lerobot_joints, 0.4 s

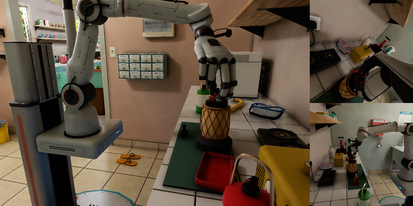R joints -3 10 91 -60 81 56, 646 -82 197, 0 0 -100, 42 -91 0, 37, tips 21 36 176, 34 94 177, 9 95 178, -15 61 79, -31 60 72. Torso joints 446. Base. Camera 600 -743 342, -24 93 -27, 97 24 -1
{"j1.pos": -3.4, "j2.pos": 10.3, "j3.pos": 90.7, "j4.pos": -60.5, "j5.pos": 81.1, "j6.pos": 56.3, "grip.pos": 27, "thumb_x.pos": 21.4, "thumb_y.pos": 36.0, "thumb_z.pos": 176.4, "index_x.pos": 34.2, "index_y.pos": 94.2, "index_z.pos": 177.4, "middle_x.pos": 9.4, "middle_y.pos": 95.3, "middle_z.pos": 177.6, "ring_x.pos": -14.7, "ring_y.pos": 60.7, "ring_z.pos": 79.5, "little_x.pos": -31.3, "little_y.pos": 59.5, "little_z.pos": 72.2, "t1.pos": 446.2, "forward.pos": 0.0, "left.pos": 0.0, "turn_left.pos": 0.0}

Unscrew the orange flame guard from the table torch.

{"j1.pos": 3.9, "j2.pos": 1.9, "j3.pos": 101.2, "j4.pos": -37.0, "j5.pos": 52.6, "j6.pos": 25.9, "grip.pos": 17, "thumb_x.pos": 24.6, "thumb_y.pos": 73.8, "thumb_z.pos": 163.7, "index_x.pos": 31.8, "index_y.pos": 78.2, "index_z.pos": 172.6, "middle_x.pos": 8.6, "middle_y.pos": 77.3, "middle_z.pos": 171.6, "ring_x.pos": -14.3, "ring_y.pos": 60.4, "ring_z.pos": 79.7, "little_x.pos": -30.7, "little_y.pos": 59.5, "little_z.pos": 72.1, "t1.pos": 445.9, "forward.pos": -0.2, "left.pos": 0.0, "turn_left.pos": 0.0}
